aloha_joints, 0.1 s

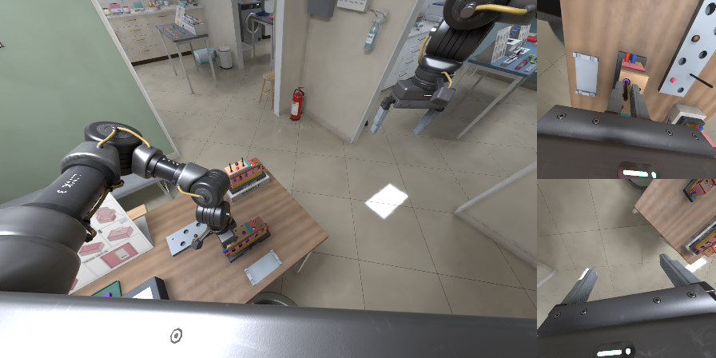R joints 126 34 -121 87 -84 30 136, 560 -337 1316, 0 0 -100, 0 100 0, 110. L joints 80 21 -117 122 -68 -24 136, 356 163 967, 0 0 -100, 79 61 0, 14. Torso joints 930. Base. Camera 126 3 1620, 62 3 -78, 4 -100 0
[1.391, 0.373, -2.035, 2.131, -1.193, -0.422, 2.368, 0.13, 2.207, 0.592, -2.108, 1.513, -1.458, 0.523, 2.379, 1.00, 0.930, 0.000, 0.000, 0.000]

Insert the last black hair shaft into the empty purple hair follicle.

[1.467, 0.380, -2.025, 2.193, -1.212, -0.363, 2.420, 0.13, 2.206, 0.593, -2.107, 1.515, -1.456, 0.522, 2.381, 1.00, 0.931, 0.000, 0.000, 0.000]
